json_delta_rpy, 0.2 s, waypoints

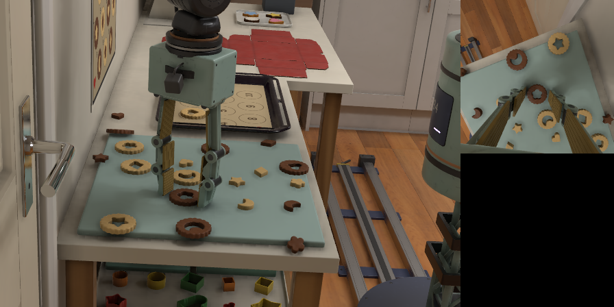R 698 458 838, 0 0 -100, 87 -49 0, 66. Camera 685 1638 1399, -4 -92 -39, -100 2 7

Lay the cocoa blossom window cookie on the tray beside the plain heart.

{"arm": {"position": {"x": -0.2, "y": 0.0, "z": 0.2}, "rotation": {"roll": 0.0, "pitch": -0.1, "yaw": 0.0}, "grip": 0.30}}
